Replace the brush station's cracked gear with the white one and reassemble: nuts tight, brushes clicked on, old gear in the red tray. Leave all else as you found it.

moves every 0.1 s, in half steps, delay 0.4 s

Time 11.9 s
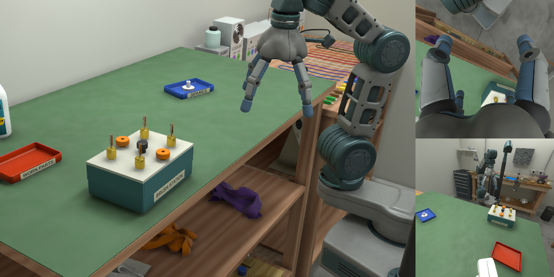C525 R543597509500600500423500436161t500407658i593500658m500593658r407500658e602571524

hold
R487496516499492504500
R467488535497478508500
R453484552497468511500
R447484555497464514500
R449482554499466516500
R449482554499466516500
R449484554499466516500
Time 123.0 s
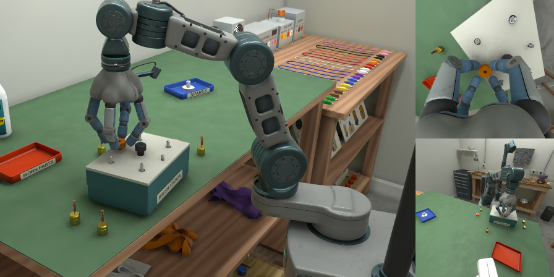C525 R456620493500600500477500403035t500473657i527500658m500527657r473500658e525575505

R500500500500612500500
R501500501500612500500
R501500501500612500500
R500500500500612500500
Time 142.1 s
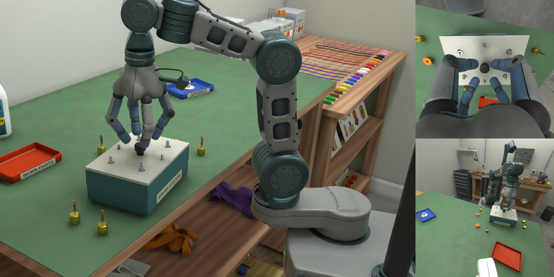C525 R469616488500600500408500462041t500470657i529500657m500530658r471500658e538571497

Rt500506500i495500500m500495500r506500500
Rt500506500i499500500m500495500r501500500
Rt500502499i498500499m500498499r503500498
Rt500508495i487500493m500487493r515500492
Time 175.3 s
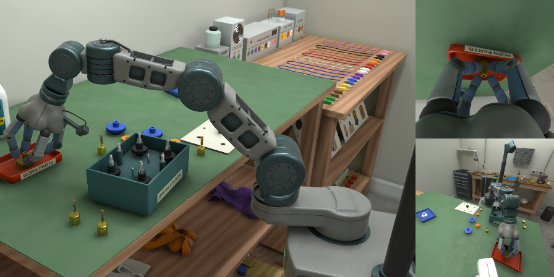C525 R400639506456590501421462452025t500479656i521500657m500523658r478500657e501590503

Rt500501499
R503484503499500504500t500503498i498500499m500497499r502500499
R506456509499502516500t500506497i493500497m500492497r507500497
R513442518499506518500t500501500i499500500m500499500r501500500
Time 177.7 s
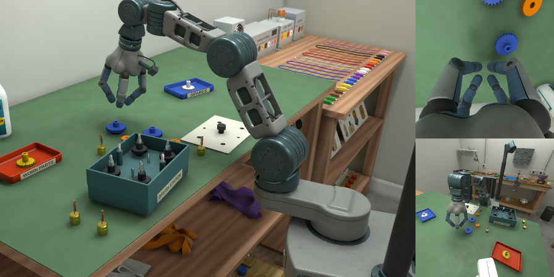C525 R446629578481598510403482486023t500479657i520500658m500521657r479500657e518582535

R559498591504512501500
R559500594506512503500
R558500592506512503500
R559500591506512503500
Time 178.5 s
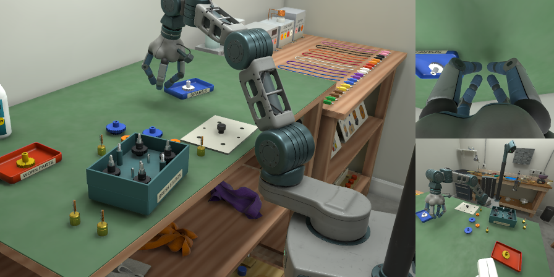C525 R471629617482597518402481503023t500479657i520500658m500521657r479500657e529583553

R552520584503512500500
R545522571500510497500
R522512537
hold
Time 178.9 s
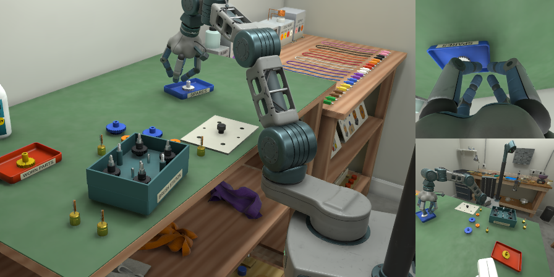C525 R483630636479594525404476510023t500479657i520500658m500521657r479500657e535584560

hold
R500500500
hold
hold
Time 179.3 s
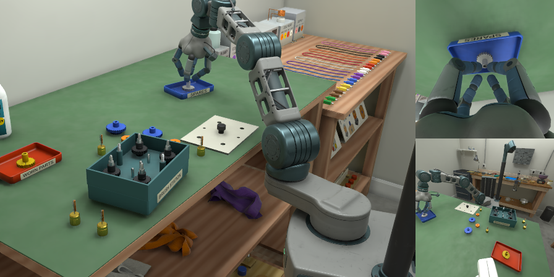C525 R490633648481595527404477515023t500479657i520500658m500521657r479500657e538589570

hold
hold
R501518499494500497500
R501534499490500493500
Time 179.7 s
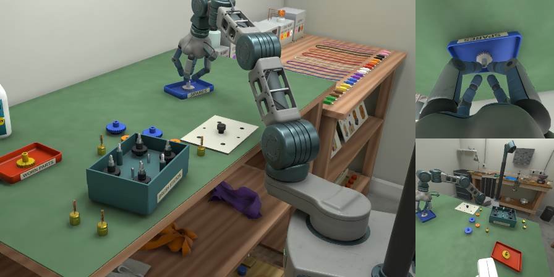C525 R490633648481595527404477515023t500479657i520500658m500521657r479500657e537589570

R501532501
R501518501
R501506499
hold
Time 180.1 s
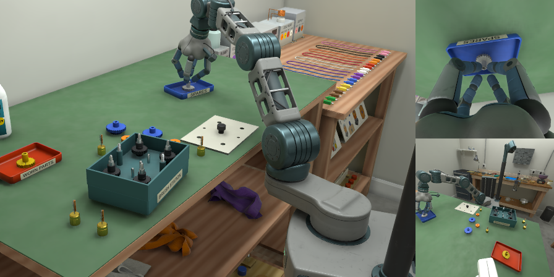C525 R490636647483595524404479516023t500479657i520500658m500521657r479500657e537589571

hold
hold
hold
R500500500
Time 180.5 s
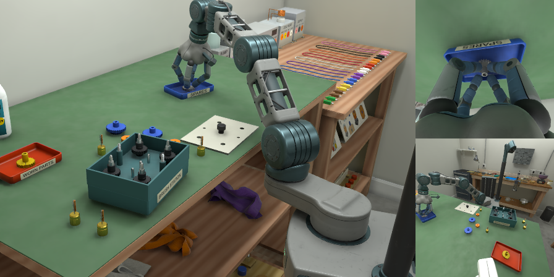C525 R490639647484596523403480516023t500479657i520500658m500521657r479500657e536591572

Rt500504500i495500500m500496500r505500500
hold
Rt500504500i495500500m500495500r505500500
Rt500504500i495500500m500495500r505500500
Rt500504500i495500500m500495500r505500500
Rt500505500i499500500m500499500r500500499
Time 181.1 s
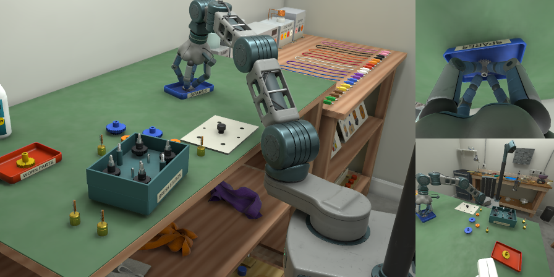C525 R490639647484596523403481516022t500480657i520500658m500520657r480500657e536591572

Rt500504498i492500496m500493496r508500496
Rt500511493i480500487m500480488r521500488
Rt500518488i470500479m500470480r531500480
Rt500519488i469500478m500469479r531500478
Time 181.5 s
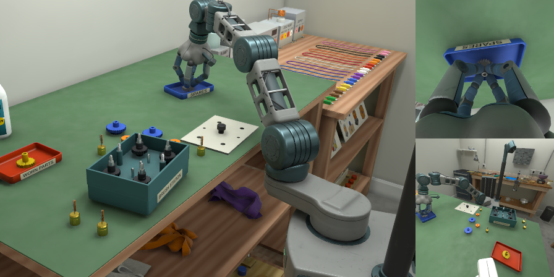C525 R490639647484596523403480516012t500485658i515500658m500516658r484500658e536591572

Rt500518489
Rr530500479
hold
hold
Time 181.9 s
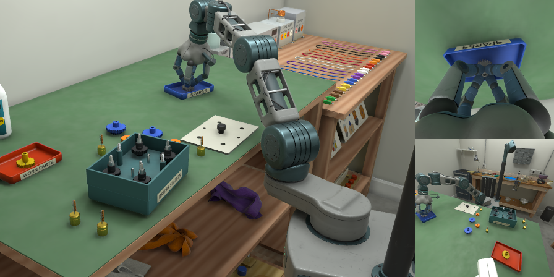C525 R490639647484596523403481516007t500487656i513500657m500514657r486500657e536591572

R500474492507498504500
R499448479513494507500
R495448452506492503500
R490466433493492496500
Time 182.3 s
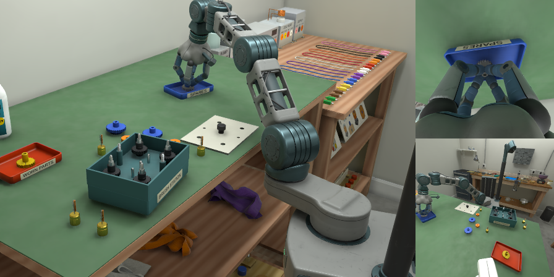C525 R490639647484596523403481516007t500487656i513500657m500513657r487500657e536591572

R488480425486492489500
R488484422482492487500
R486486418482492487500
R493490422483492486500e525488509
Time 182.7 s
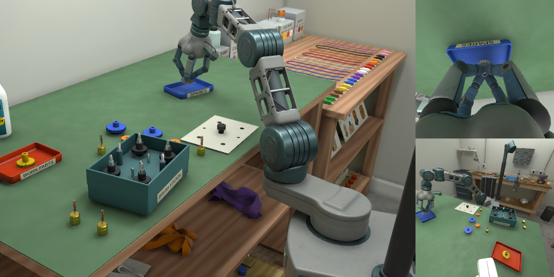C525 R489631640481595526403478511007t500487656i513500657m500513657r487500657e538585564

R489492415484492487500e520490500
R489492407484492487500e504492484
R488490397482490484500
R483486392484488487500
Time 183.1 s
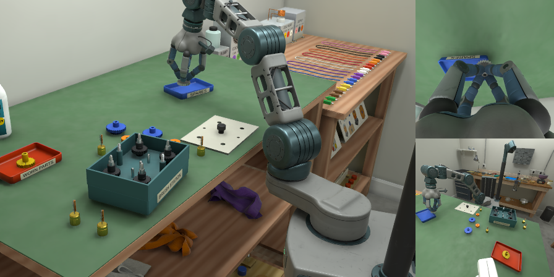C525 R487627624489598514401487508007t500487656i513500657m500513657r487500657e538582562

R482484391492490494500
R486484392497490497500
R486482392499490499500
R485484394499490499500
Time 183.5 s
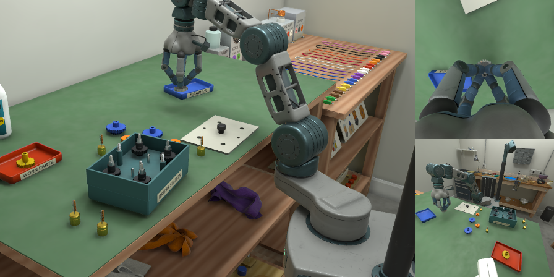C525 R484624603498600502400498502007t500487656i513500657m500513657r487500657e539581559

R485484394499490499500
R486484392499490499500
R485484394497490500500
R486484395497490500500
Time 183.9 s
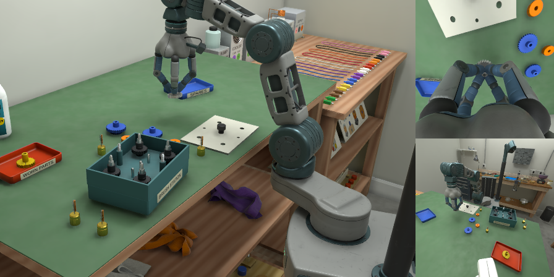C525 R481621580500600501400500494007t500487656i513500657m500513657r487500657e542575547

R486484395500490500500
R485484394500490500500e497496469
R485484394499490499500
R486484395499490499500
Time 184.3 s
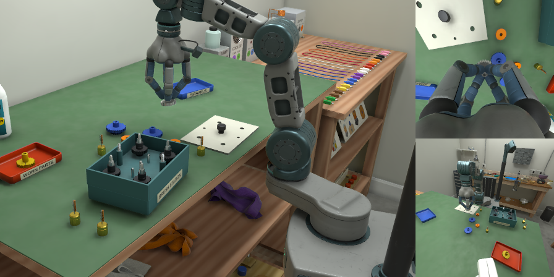C525 R478617557500600500401500487007t500487656i513500657m500513657r487500657e544573536

R485484394500490500500
R485484391499490501500
R486484392497490500500
R486490395499490499500
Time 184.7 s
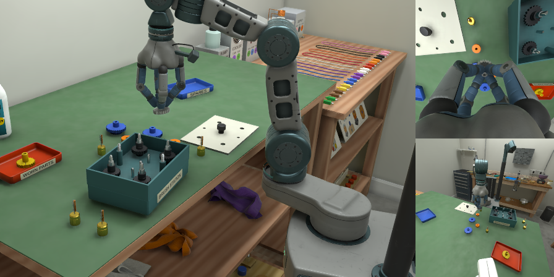C525 R475614535500600500402500480007t500487656i513500657m500513657r487500657e544572529

R483498395500490500500
R486510401500490500500
R489522412499490501500
R493538439499488501500
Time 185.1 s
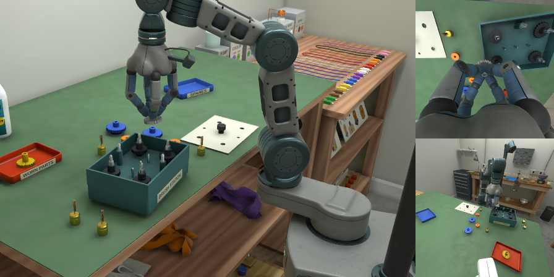C525 R472611511500600500404500472007t500487656i513500657m500513657r487500657e540572520

R494548466500490500500
R497536489499494499500
R499516499
R501502501499498501500
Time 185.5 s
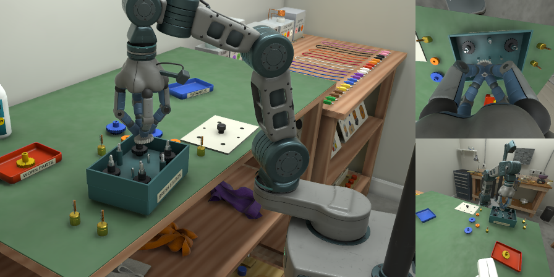C525 R470614491500600500406500465007t500487656i513500657m500513657r487500657e535572511

hold
Rt500517490i470501479m500470479r530501480
Ri470501479r530501480
Ri470501479r530501480
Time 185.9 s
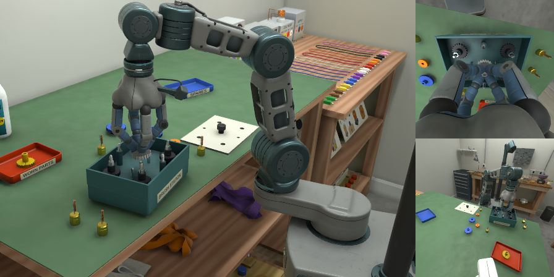C525 R469620488501600500408500461007t500487656i513500657m500513657r487500657e535572510

R500500500i470501479r530501480
Ri470501479r530501480
Ri470501479r530501479
Ri470501479r530501479
Ri470501479r530501479
Ri470501479r530501480
R501506501i470501479r530501480
R503514503i470502479r530502479
R501518501i470502479r530502479
R500520500i470502479r530502479
R500522500i470502479r530502479
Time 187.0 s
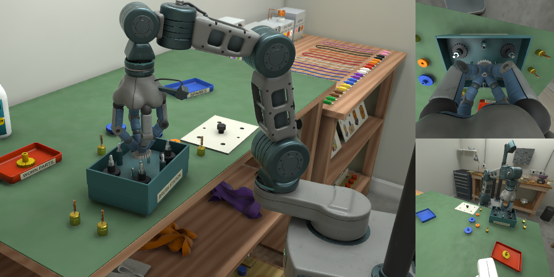C525 R469620488500600500408500461007t500487656i513500657m500513657r487500657e536572511

R501522501i470502479r530502479
R499522501i470502479r529502480
Rt500518488m500472480
hold
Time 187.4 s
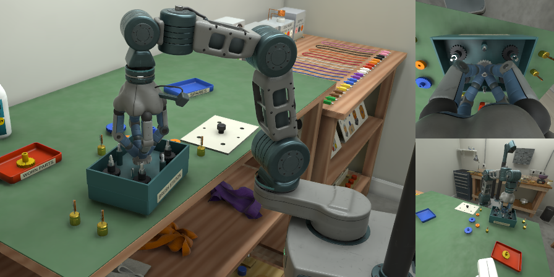C525 R469624489500600500408500461007t500487656i513500657m500513656r487500657e537572511

hold
R500514500
R500524500
R501530501
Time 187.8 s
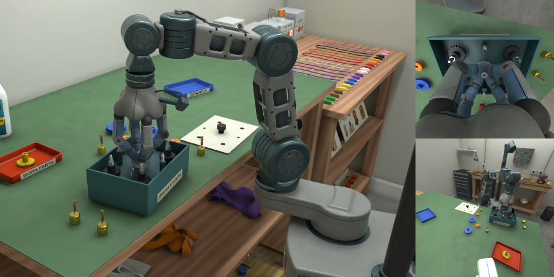C525 R469626489500600500408500461006t500487656i512500657m500512656r487500656e537572512

R501528501
R500520500
hold
hold
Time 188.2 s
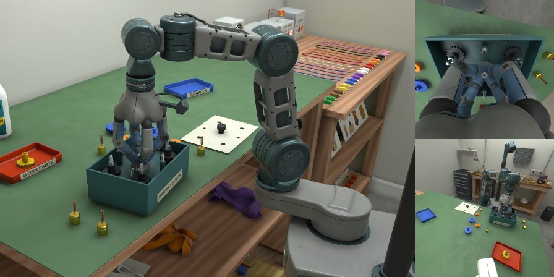C525 R469629489499600500408500461006t500487655i512500657m500512656r487500656e537572512

R500516500
R500520500501500499500t500517490r530500479
hold
R500520500
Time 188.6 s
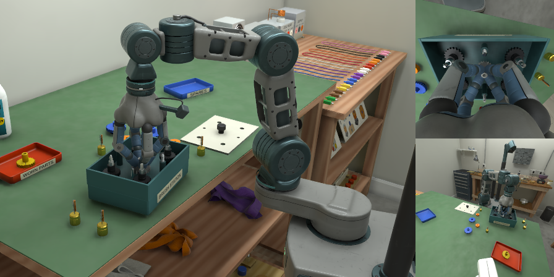C525 R469630489499600500408499461006t500487655i512500657m500512656r487500656e537572513

hold
hold
R500510500t500509495i484500491m500485491r516500491
R500502500t500499500i501500500m500499500r501500500
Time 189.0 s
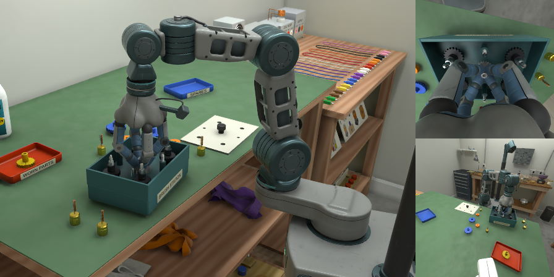C525 R469630489499600500408499461006t500487655i512500656m500512656r487500656e537572513

R500500500t500498500i502500500m500502500r498500500
R501498501t500496500i504500500m500504500r496500500
Ri503500499m500504499r496500499
R500498500
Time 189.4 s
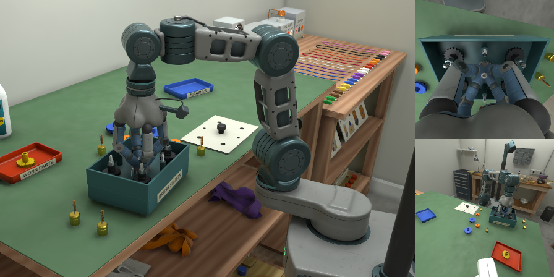C525 R469630489499600500408499461007t500487655i513500657m500513656r486500657e537572512

Ri504500500m500503500r497500500
Rt500498501i504500501m500503501r497500501
R500494500t500497502i504500501m500503502r497500501
R500458500
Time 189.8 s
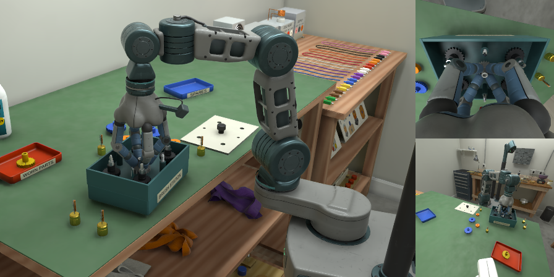C525 R469630489500600500408500461016t500482656i517500656m500517656r482500657e537572512

R499422504t500498501m500502501
R494422517500492500500
R489442534500484500500t500499500
R479468558501478499500
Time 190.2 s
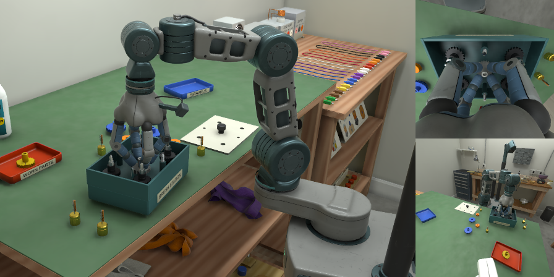C525 R469628489500600500408500461021t500480657i521500657m500520657r479500657e537572512

R470484581501474499500
R466496593500472500500
R466502596500472500500
R469508588500474500500
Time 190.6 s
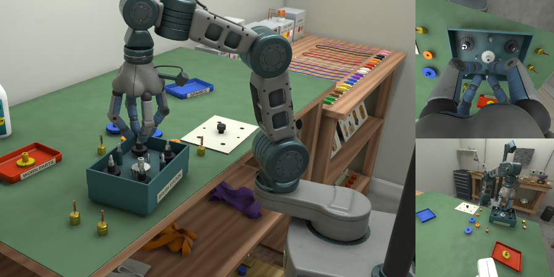C525 R468614494500600500411500454024t500478658i521500657m500522657r479500657e534572511

R470516581501474501500
R470528581501474501500
R469536585501474501500
R466542588500472500500
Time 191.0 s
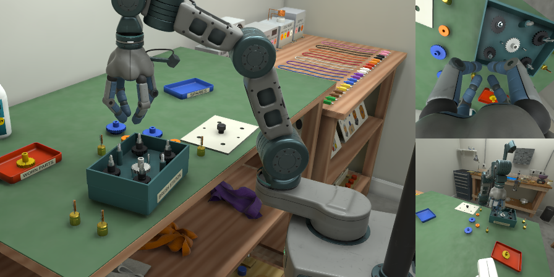C525 R460613513500600500422500437024t500478657i521500657m500522657r479500657e528575517

R467544589501472501500
R469544588503474506500
R470544586504474510500
R469544588504474507500
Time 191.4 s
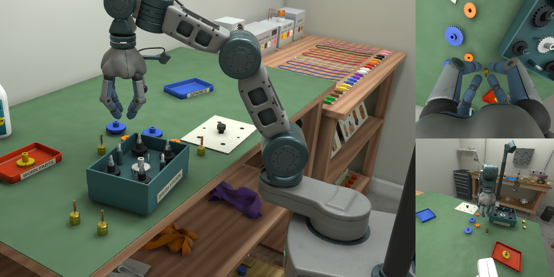C525 R454619531500600500436500423024t500478657i521500657m500522657r479500657e522578525

R470542581501474501500
R480526551501484499500
hold
R501498499
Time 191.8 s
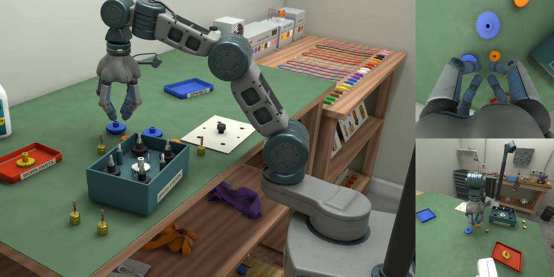C525 R447629550496600501453499412024t500478657i521500657m500522657r479500657e517583534

hold
hold
hold
hold
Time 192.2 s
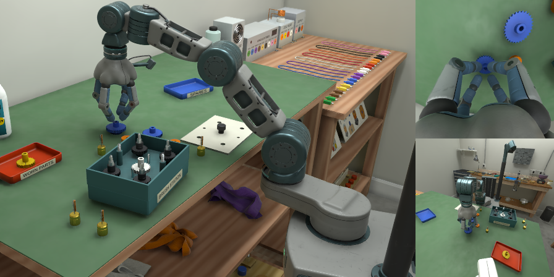C525 R443633559497600501462500407024t500478657i521500657m500522657r479500657e512589539

hold
hold
R500516500499500496500
R497532500496500493500
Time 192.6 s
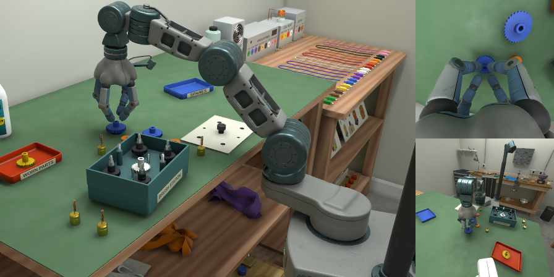C525 R443633559497600502462500408024t500478657i521500657m500522657r479500657e512588539

R497530500
R499518499
R503506500
R500502500500500500500
hold
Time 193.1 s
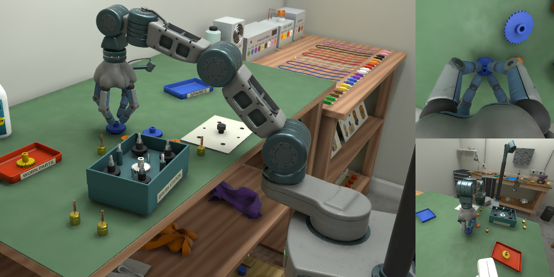C525 R443637559499600500462500408024t500478657i521500657m500522657r479500657e511590539

R500500500
Rt500503500i497500500m500496500r503500500
Rt500505500i496500500m500495500r505500500
Rt500505500i496500500m500495500
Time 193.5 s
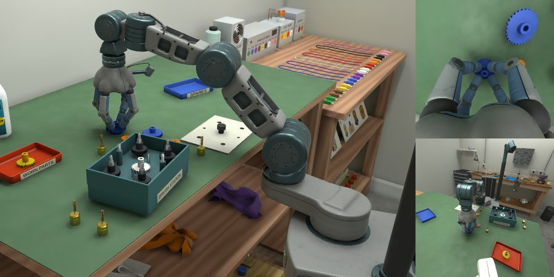C525 R443639559500600500462500408024t500478657i521500657m500522657r479500657e511590539

Rt500505500i495500500m500495500r505500500
Rt500505500i495500500m500495500r505500500
Rt500501500i499500500m500499500r501500500
Rt500504498i494500497m500493497r506500497
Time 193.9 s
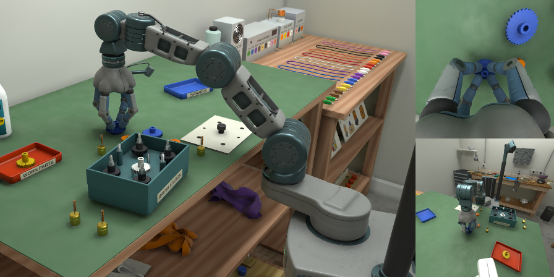C525 R443639559500600500462500408019t500481657i519500657m500519658r481500657e511590539

Rt500508495i489500493m500487493r511500493
Rt500510494i485500491m500484491r515500491
Rr514500492
Ri486500493
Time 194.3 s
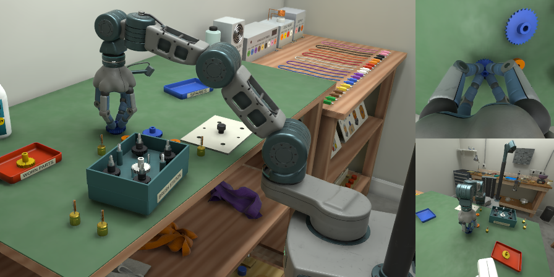C525 R443639559500600500462500408014t500484658i517500658m500517658r484500658e511590539

hold
hold
R504468487503500506500
R510436470504500510500
